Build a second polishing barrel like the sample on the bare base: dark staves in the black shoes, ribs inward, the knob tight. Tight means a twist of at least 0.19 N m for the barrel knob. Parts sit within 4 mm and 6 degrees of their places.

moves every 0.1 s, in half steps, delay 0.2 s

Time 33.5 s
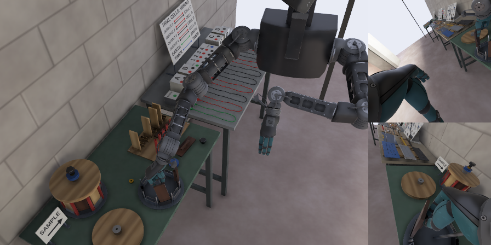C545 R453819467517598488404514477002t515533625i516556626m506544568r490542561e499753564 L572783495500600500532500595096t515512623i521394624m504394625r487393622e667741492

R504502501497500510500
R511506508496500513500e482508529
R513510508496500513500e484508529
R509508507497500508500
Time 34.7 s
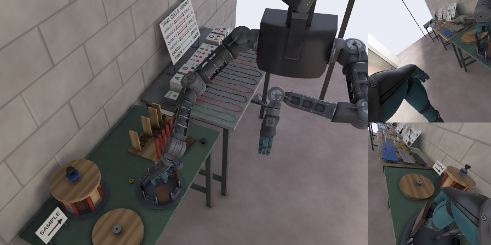C545 R455823469507599486403504477002t515533625i516556626m506544568r490542561e496756569 L572783495500600500532500595096t515512623i521394624m504394625r487393622e667741492

R500506502
hold
hold
Rt501503499i500497499
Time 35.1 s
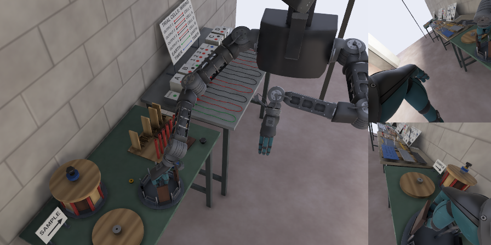C545 R455826470507599485403503477002t515533625i516556626m506544568r490542561e496757570 L572783495500600500532500595096t515512623i521394624m504394625r487393622e667741492

R500502500t501500500i500499500
Rt500498500i500502500
Rt500496500i500505500
Rt500492499i499511499m500500502r500500501
Rt500494500r500499503
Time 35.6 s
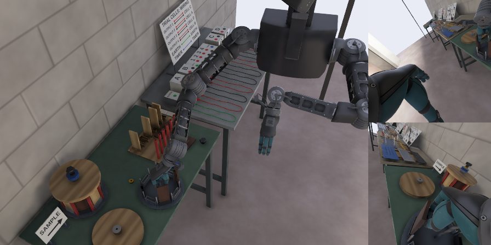C545 R455827470507599485403503477003t515532625i516557626m506544568r490542561e496757570 L572783495500600500532500595096t515512623i521394624m504394625r487393622e667741492

Rt500498500i499505500m500500502r500499504
Rt500501500m500500502r500499504
Rm500500502
R500498502t500501500m500500502
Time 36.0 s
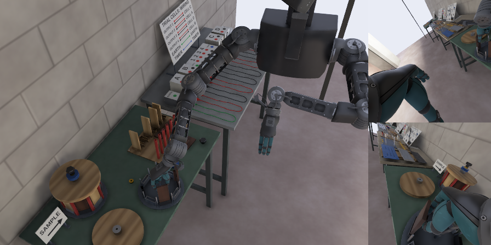C545 R455827470507599485403503477015t515525625i516566625m506543569r490541563e496757570 L572783495500600500532500595096t515512623i521394624m504394625r487393622e667741492

R499494504m500500502
R497488507m500500502
R497488507m500500502
R499492504
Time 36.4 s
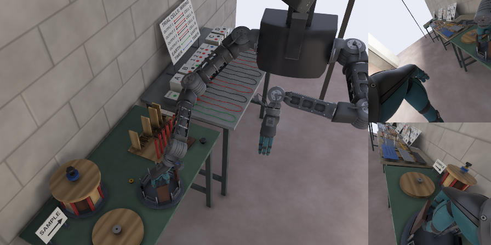C545 R455826470507599485403503477013t515527625i515567626m506543572r490540566e496757571 L572783495500600500532500595096t515512623i521394624m504394625r487393622e667741492

hold
hold
hold
R500472500 L510482488502510500500
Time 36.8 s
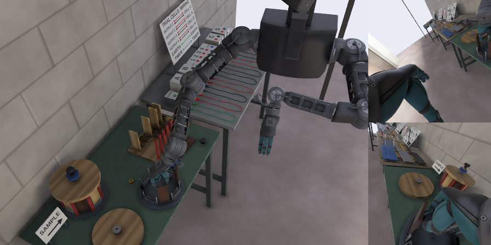C545 R455825471507599485403503477013t515527625i515566626m506543574r490540566e495756572 L572783495500600500532500595096t515512623i521394624m504394625r487393622e667741492

R502442500 L521466477506520497500
R511410506500496500500 L531460463507526495500
R529396516500490498500e460464542 L531468463507528495500
R545390534499484494500e454460561 L521480477504518497500
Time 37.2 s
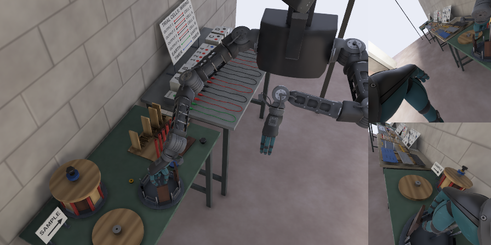C545 R455819471507599485403503477013t515527625i515566626m506543574r490540566e493755573 L574780493501600501538498593096t515512623i521394624m504394625r487393622e671740491

R561392542499476490500e457462569 L509492491502508500500
R569394546498468488500e462462570 L500498500
R574394548500464486500e467458565
R574394548500462486500
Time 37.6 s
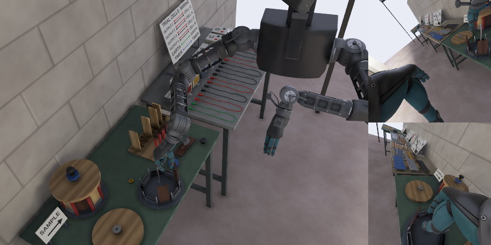C545 R465795478512598485407506464013t515527625i515566626m506543574r490540566e485748585 L579775488504600504550494586096t515512623i521394624m504394625r487393622e679737491

R573394546500462484500
R573396546502462484500
R573396546502462486500
R571396544502466488500
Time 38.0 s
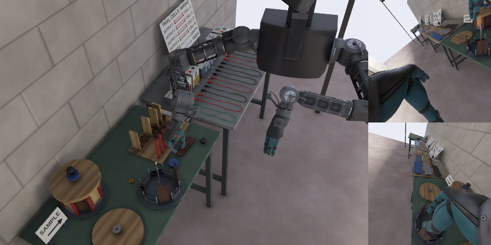C545 R478776487523597488418513444013t515527625i515566626m506543574r490540566e479740597 L579775488504600504550494587096t515512623i521394624m504394625r487393622e679737491

R569400543502470488500
R560416536503478490500
R547436530503484493500
R527464516
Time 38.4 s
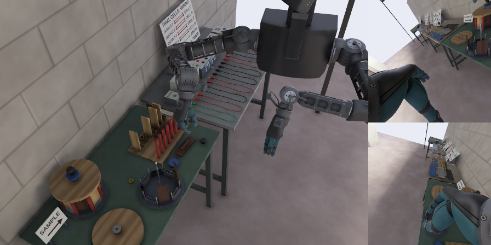C545 R495753497534594497436520425013t515527625i515566626m506543574r490540566e477734602 L579775488504600504550494587096t515512623i521394624m504394625r487393622e679737491

hold
hold
R500500500
hold
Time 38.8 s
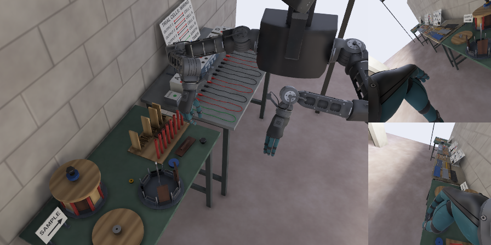C545 R500747500535594499440522423013t515527625i515566626m506543574r490540566e477732602 L579775488504600504550494587096t515512623i521394624m504394625r487393622e679737491

B500500495
B500500486
B500500475
B500500465
B500500456
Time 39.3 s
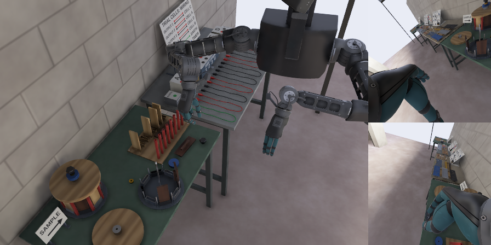C545 R498747502536593499439522424013t515527625i515566626m506543574r490540566e477732604 L577775488504600504551494586096t515512623i521394624m504394625r487393622e677737490

B500500447
B500500439
R500500500 B500500431
B500500425
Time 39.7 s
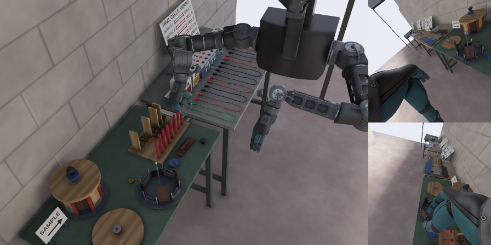C545 R487747517535593495431522431013t515527625i515566626m506543574r490540566e479732621 L564775494504600504561494579096t515512623i521394624m504394625r487393622e664737484

B500500421
B500500418
B500500415
B500500414
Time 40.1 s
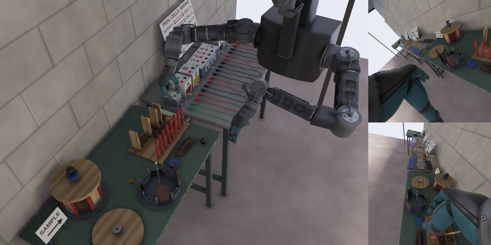C545 R473747546533593488418522447013t515527625i515566626m506543574r490540566e486732650 L544775508505600503576494565096t515512623i521394624m504394625r487393622e639737477

B500500414
B500500416
B500500419
B500500423
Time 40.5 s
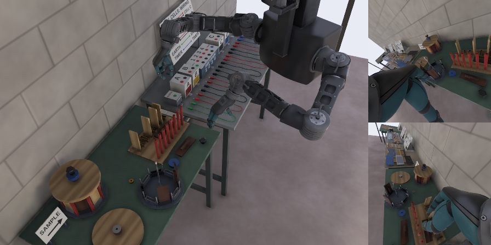C545 R464747583529593480408522468013t515527625i515566626m506543574r490540566e502732680 L524775529506600502589494545096t515512623i521394624m504394625r487393622e608737476

B500500429
B500500435
B500500443
B500500451
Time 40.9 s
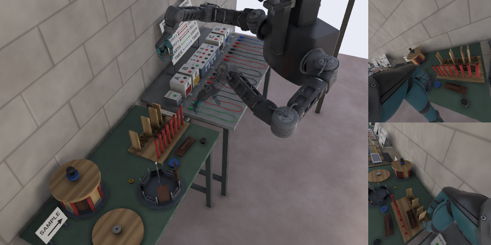C545 R464747614525593474403522487013t515527625i515566626m506543574r490540566e522732704 L512775549506600500596494526096t515512623i521394624m504394625r487393622e581737482

B500500461
B500500471
B500500481
hold
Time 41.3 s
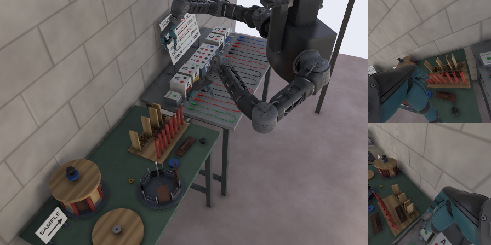C545 R469747640520593471403522504013t515527625i515566626m506543574r490540566e538732717 L505775568506600499599494510096t515512623i521394624m504394625r487393622e565737488

hold
hold
R500502500 L500502500 B500500499
R500508500e500508500 L500508500e500508500
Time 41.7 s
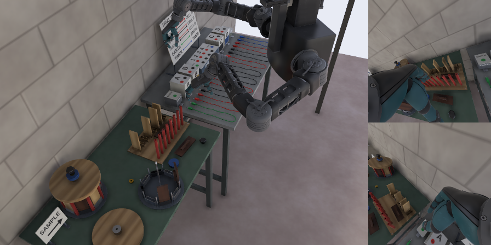C545 R470747645519593470403522507013t515527625i515566626m506543574r490540566e542732720 L504775572506600499600494507096t515512623i521394624m504394625r487393622e561737490

R500518500e500518500 L500518500e500518500
R500528500e500530500 L500528500e500528500
R500536500e500536500 L500536500e500536500
R500546500e502542502 L500546500e500544500
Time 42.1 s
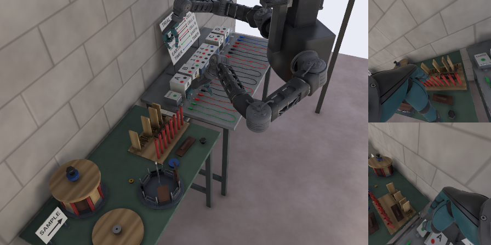C545 R470749645519593470403522507013t515527625i515566626m506543574r490540566e543733720 L503777572506600499600494506096t515512623i521394624m504394625r487393622e561739490

R500554500e502546502 L500554500e502550500
R500550500e502544502 L500550500e500546500
R500546500e502544502 L500546500e500544500
R500544500e500544500 L500544500e500544500
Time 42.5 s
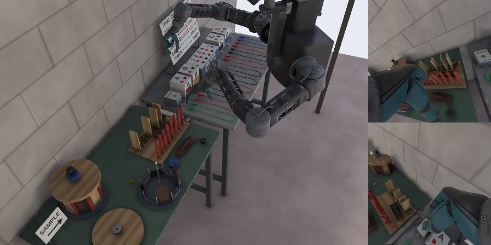C545 R470758645519593470403522507013t515527625i515566626m506543574r490540566e543742720 L503786572506600499600494506096t515512623i521394624m504394625r487393622e561747490

R500544500e500544500 L500544500e500544500
R500546500e500544500 L500544500e500544500
R500542500e500544500 L500542500e500544500
R500540500e500544500 L500540500e500542500
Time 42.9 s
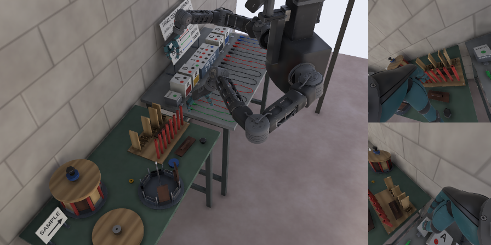C545 R470767645519593470403522507013t515527625i515566626m506543574r490540566e543750720 L504796572506600499600494506096t515512623i521394624m504394625r487393622e561756490

R500542500e500542500 L500542500e500542500
R500544500e500542500 L500542500e500542500
R500542500e500542500 L500542500e500542500
R500538500e500542500 L500540500e500542500
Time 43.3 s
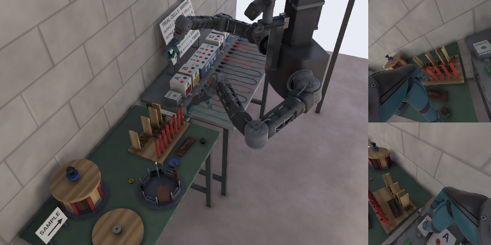C545 R470776645519593470403522507013t515527625i515566626m506543574r490540566e543759720 L503804572506600499600494506096t515512623i521394624m504394625r487393622e561765490

R500542500e500542500 L500542500e500542500
R500542500e500542500 L500542500e500542500
R500540500e500542500 L500540500e500540500
R500540500e500540500 L500540500e500540500
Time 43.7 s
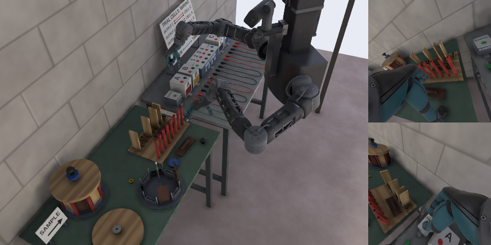C545 R470784645519593470403522507013t515527625i515566626m506543574r490540566e543768720 L503813572506600499600494506096t515512623i521394624m504394625r487393622e561774490

R500542500e500540502 L500542500e500540500
R500544500e500544502 L500544500e500544500
R500544500e500546500 L500544500e500546500
R500544500e500546500 L500544500e500544500
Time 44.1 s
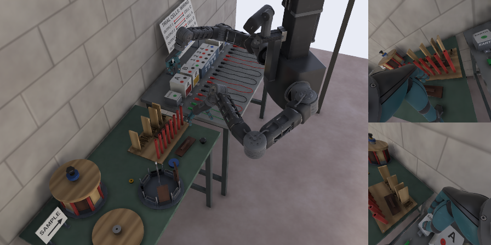C545 R470793645519593470403522507013t515527625i515566626m506543574r490540566e543776720 L503821572506600499600494506096t515512623i521394624m504394625r487393622e561782490

R500544500e500544500 L500544500e500544500
R500542500e500544500 L500542500e500544500
R500538500e500542500 L500538500e500540500
R500528500e498538498 L500528500e498534500
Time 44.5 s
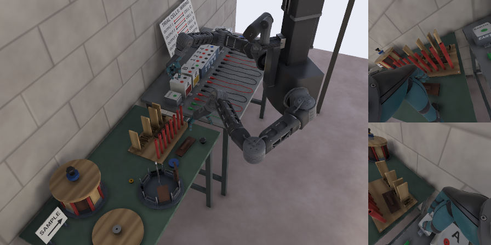C545 R470801645519593470403522507013t515527625i515566626m506543574r490540566e543785720 L503829572506600499600494506096t515512623i521394624m504394625r487393622e561791490

R500518500e498528498 L500518500e498524500
R500508500
hold
hold
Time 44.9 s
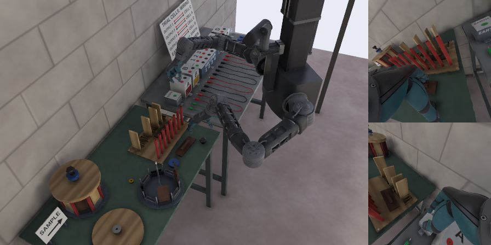C545 R470808645519593470403522507013t515527625i515566626m506543574r490540566e543793720 L504837572506600499600494506096t515512623i521394624m504394625r487393622e561798490

hold
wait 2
Li499500500m500507500r500502500
Li497500500m500533494r500520501
Li495500500m501555473r501552487
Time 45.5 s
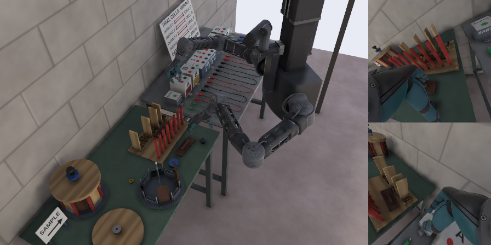C545 R470808645519593470403522507013t515527625i515566626m506543574r490540566e543793720 L504837572506600499600494506096t515512623i521394624m504394625r487393622e561798490

Li495500500m502550457r502562457
Lm502527461r502541447
hold
Lm500502493r501502487
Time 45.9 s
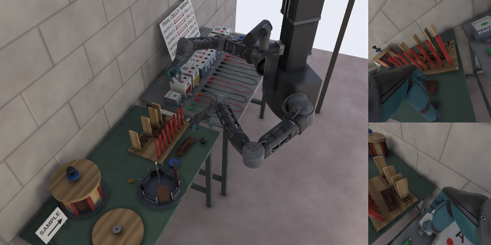C545 R470808645519593470403522507013t515527625i515566626m506543574r490540566e543793720 L504837572506600499600494506075t515512623i516395624m505448599r488447606e561798490

Lm500501495r500500495
Lr500500497
hold
Lm500500499
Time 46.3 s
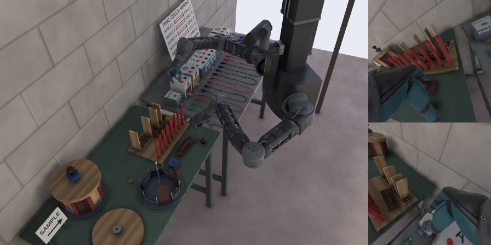C545 R470808645519593470403522507013t515527625i515566626m506543574r490540566e543793720 L504837572506600499600494506072t515512623i515395624m506456577r490461569e561798490

L498498498500502500500t500493502i500512502
L491484495500506500500t500488502i500518502
L480474491500516502500t500489501
L465486485501532504500t500489500i500511500
L455508480503546504500t500491500i500510500
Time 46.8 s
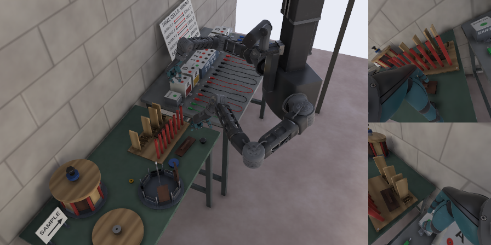C545 R470808645519593470403522507013t515527625i515566626m506543574r490540566e543793720 L503836572506600499600494505060t515506625i515406626m506457575r490460566e561798490

L448520475503558506500t500490500i500511500
L448524475505562505500t500490500i500511500
L448528475505556505500t500491500i500512500
L452534479505544505500t500491500i500512500e509510493
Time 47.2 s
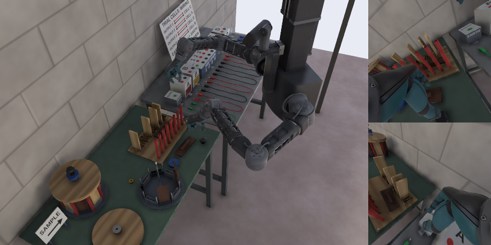C545 R470808645519593470403522507013t515527625i515566626m506543574r490540566e543793720 L494835568503600499597497475040t515493625i515420626m506457575r490460566e564798486

L470536486503526504500t500491500i500506500
L489534494500512502500t500490499i500504499
L500522500i500502499
Lt500497499i500506499m500500499r500500499
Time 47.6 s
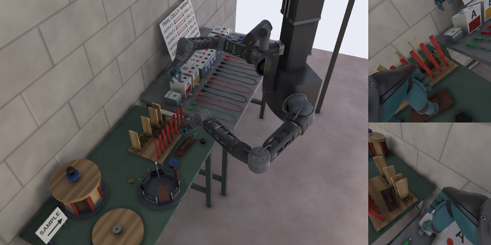C545 R470808645519593470403522507013t515527625i515566626m506543574r490540566e543793720 L486841564500600500585500447023t515483625i515433626m506457574r490460566e567800484

Lt500497500i500501500m500499500r501500500
Lt500497500
Lm500500501
L500504500t500499500i500502500m500501500
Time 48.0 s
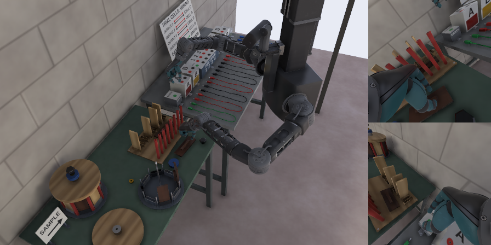C545 R470808645519593470403522507013t515527625i515566626m506543574r490540566e542793720 L485845564500600500583500445013t515475624i515437625m506457574r490460566e567802484

L500516500t500501500i500499500r499500500
L500528500t500496499i500503499m500500499r499500499
L500534500500500502500t499500500i500499500r499500500
L500532500t500496499i500504499r500500499
